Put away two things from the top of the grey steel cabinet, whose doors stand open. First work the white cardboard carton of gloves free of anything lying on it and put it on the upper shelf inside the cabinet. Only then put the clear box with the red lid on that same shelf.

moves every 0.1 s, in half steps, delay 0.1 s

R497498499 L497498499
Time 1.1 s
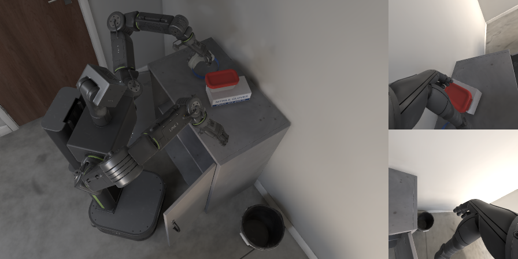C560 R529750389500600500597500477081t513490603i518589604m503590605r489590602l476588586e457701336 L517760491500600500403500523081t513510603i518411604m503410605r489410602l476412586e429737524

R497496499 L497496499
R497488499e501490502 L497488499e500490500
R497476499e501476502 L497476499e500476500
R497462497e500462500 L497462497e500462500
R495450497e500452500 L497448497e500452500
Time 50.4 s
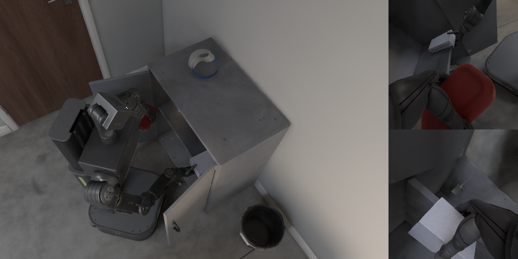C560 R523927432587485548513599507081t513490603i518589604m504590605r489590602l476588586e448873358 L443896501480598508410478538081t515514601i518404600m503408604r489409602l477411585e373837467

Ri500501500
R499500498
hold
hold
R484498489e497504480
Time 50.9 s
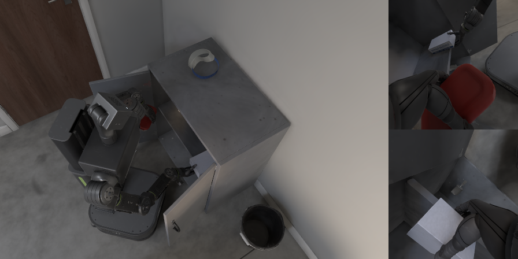C560 R523928432587486548512599507081t513490603i518590604m504590605r489590602l476588586e448873358 L443896501480598508410478538081t515514601i518404600m503408604r489409602l477411585e373837467

R465498476e485510461
R446498465e472514442
R439492462502500499500e464514436
R449470468503500495500e471510438
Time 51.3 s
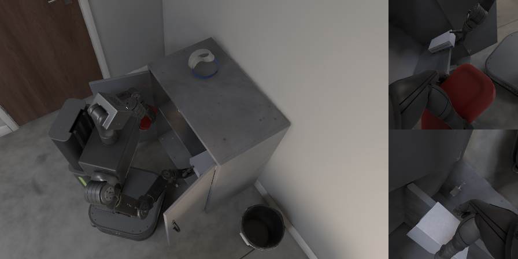C560 R517928429587486548512599507081t513490603i518589604m504590605r489590602l476588586e446874353 L443896501480598508410478538081t515514601i518404600m503408604r489409602l477411585e373837467

R470446480505500490500e482504447
R496434493507500489500
R519436506507500489500
R542454520
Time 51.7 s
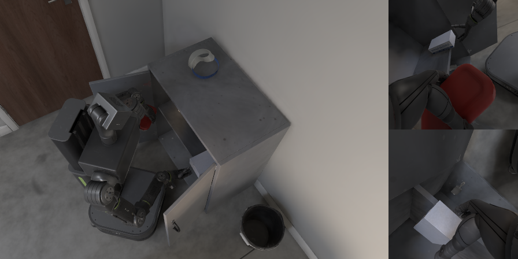C560 R513920426586482547516598509081t513490603i518589604m504590605r489590602l476588586e443875344 L443896501480598508410478538081t515514601i518404600m503408604r489409602l477411585e373837467

R558474529
R569490536
R570498538
R566498535m500500501
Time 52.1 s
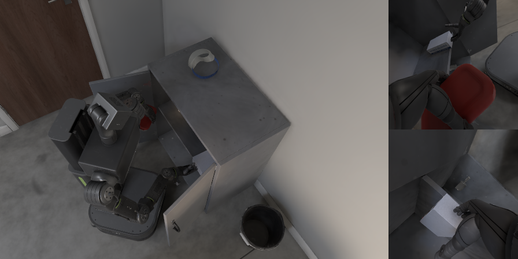C560 R522916430586479547518598510081t513490603i518589604m504590605r489590602l476588586e447873348 L443896501480598508410478538081t515514601i518404600m503408604r489409602l477411585e373837467

R556500530
R538498519
hold
hold
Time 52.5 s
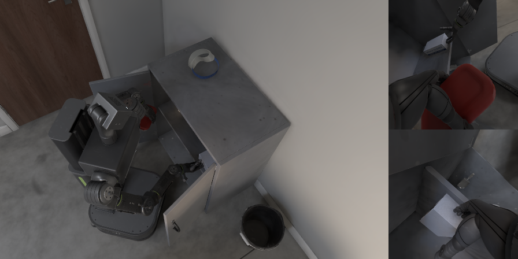C560 R530916435586479547519598510081t513490603i518589604m504590605r489590602l476588586e452871357 L443896501480598508410478538081t515514601i518404600m503408604r489409602l477411585e373837467

hold
Rm500499500
hold
R491500497e502500493 L512500498500498500500e503502509
R473500490 L535506499499492498500e510506528
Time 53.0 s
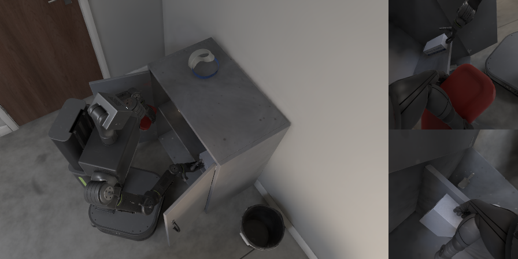C560 R531916435586479547518598510081t513490603i518589604m504589605r489590602l476588586e453870358 L443896501480598508410478538081t515514601i518404600m503408604r489409602l477411585e373837467

R451500481 L569512498501486496500e524524545
R427500472 L600520496500478494500e542548551
R411500467 L621524495499474492500e560566554
R404500465 L633528495499470490500
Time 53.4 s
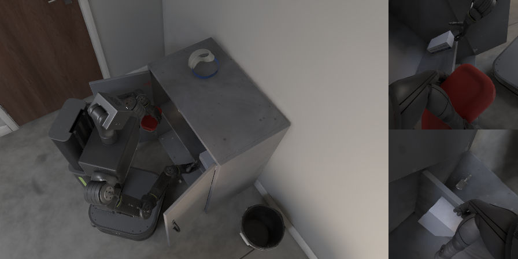C560 R523916432586479547518598510081t513490603i518589604m504589605r489590602l476588586e450872353 L455899501481598506407480530081t515514601i518404600m503408604r489409602l477411585e376840472

R411498469 L638528496501470489500e584578548
R428498474 L642528495501470489500e589572550
R451498481 L642528495501470489500e594558559
L642528495501468489500e601562544
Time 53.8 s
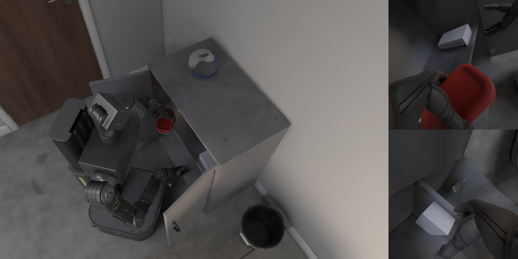C560 R509916427586479547518598510081t513490603i518589604m504589605r489590602l476588586e442875343 L477904500485599503402485514081t515514601i518404600m503408604r489409602l477411585e389852481

L642528495501468489500e610568520
R497500497 L642528495501468489500
L641528493501470489500
L637530494501470489500
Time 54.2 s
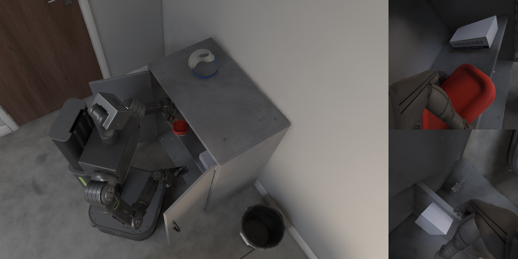C560 R507916426586479547518598510081t513490603i518589604m504589605r489590602l476588586e439876341 L500909500490599500401490496081t515514601i518404600m503408604r489409602l477411585e406863486

L616538495501476491500
L581548496500482494500
L545552495501490496500
L518548496
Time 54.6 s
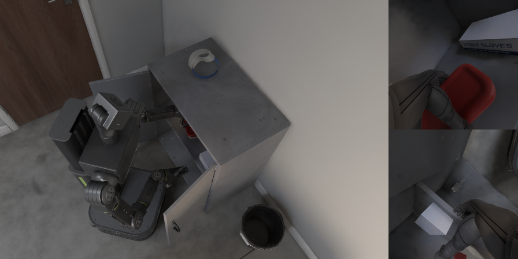C560 R507916426586479547518598510081t513490603i518589604m504589605r489590602l476588586e439876341 L518916499494600499402494483081t515514601i518404600m503408604r489409602l477411585e424872483

L503536497
hold
L497508499
hold
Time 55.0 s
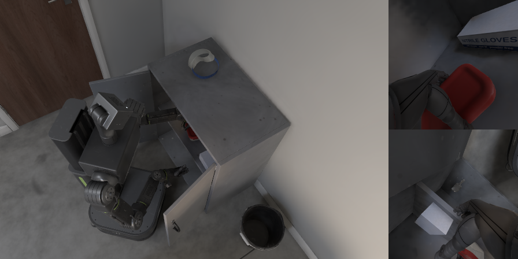C560 R507916426586479547518598510081t513490603i518589604m504589605r489590602l476588586e439876341 L520921499495600499402495482081t515514601i518404600m503408604r489409602l477411585e426873481

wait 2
Lt497493502i500504502m500502500r500504501l500502501
Lt499500500i500500501m501500500r500500501l499500500
Lt500501499i500499499m500499499r500499500l500499499
Lt500501499i500499499m500498499r500499499l500496497
Lt499501499i500499498m500497498r500498498l500497498
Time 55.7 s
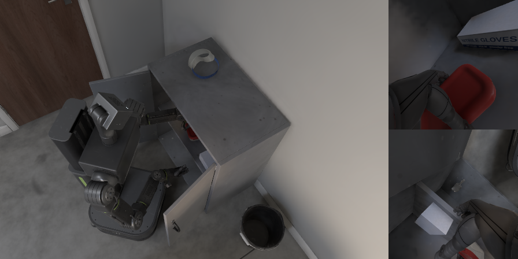C560 R507916426586479547518598510081t513490603i518589604m504589605r489590602l476588586e439876341 L520922499495600499402495482081t516516600i518402599m504408604r489407602l476410585e426873480

Lt498502499i500497498m500497498r500497498l500496497
Lt499506496i500495496m500493495r500491494l500494495
Li500496498m500493496
Lt498504497i500499499
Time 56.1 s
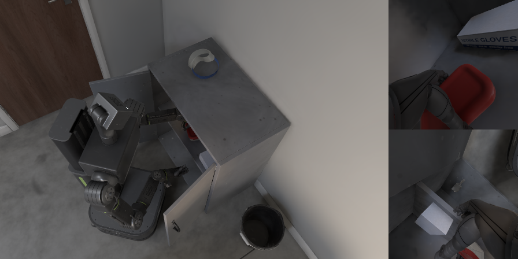C560 R507916426586479547518598510081t513490603i518589604m504589605r489590602l476588586e439876341 L519922499495600499402495482081t515519599i518399597m503404601r489404599l477407582e426873480

Lt498501499i500501501l499496497
L498486501
L498464501i500501501
L487440498
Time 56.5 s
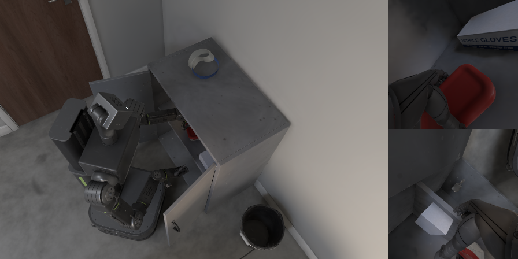C560 R507916426586479547518598510081t513490603i518589604m504589605r489590602l476588586e439876341 L519921499495600499402495482081t513523596i518398596m503398598r489398595l476402578e426873481

L468420492
L437422483
L406436477e405468500
L384456474e381450504
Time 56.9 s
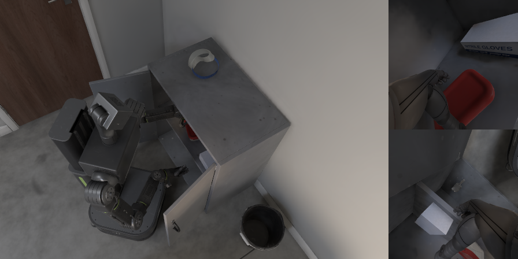C560 R507916426586479547518598510081t513490603i518589604m504589605r489590602l476588586e439876341 L515911498495600499402495482081t513523596i518399597m503398598r489398595l476401577e422871482

L375468472e370428514
L386476475e381422517
L406480477e403424520
L435486484e434440518
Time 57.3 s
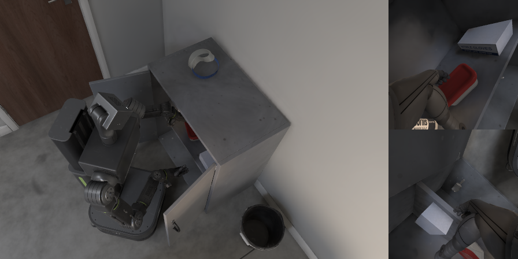C560 R507916426586479547518598510081t513490603i518589604m504589605r489590602l476588586e439876342 L499905495495600500402495482081t513523596i518399597m503398598r489398595l476401577e402862483

L463492489e465464514
hold
hold
hold
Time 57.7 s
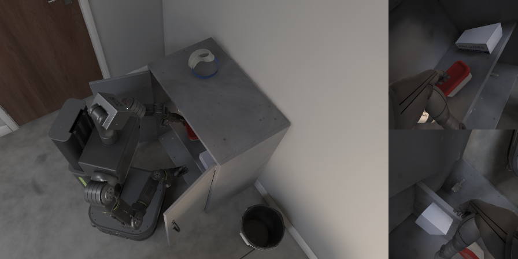C560 R507916426586479547518598510081t513490603i518589604m504589605r489590602l476588586e439876341 L489903492495600499402495482081t513523596i518399597m503398598r489398595l476401577e394855485

hold
hold
hold
hold
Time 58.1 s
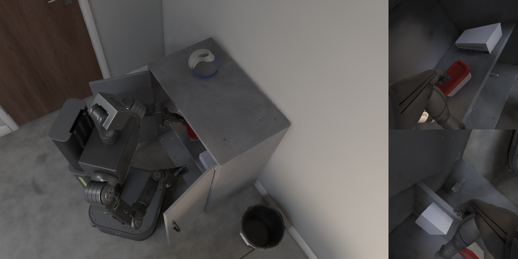C560 R507916426586479547518598510081t513490603i518589604m504589605r489590602l476588586e439876341 L489903492495600499402495482081t513523596i518399597m503398598r489398595l476401577e393855485

hold
hold
hold
hold
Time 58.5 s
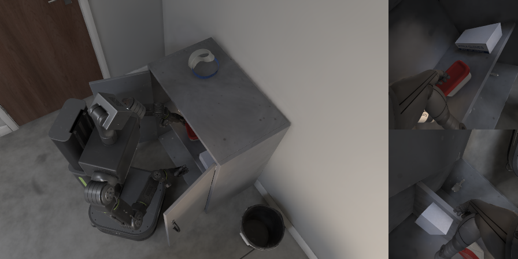C560 R507916426586479547518598510081t513490603i518589604m504589605r489590602l476588586e439876341 L489903492495600499402495482081t513523596i518399597m503398598r489398595l476401577e393855485

done
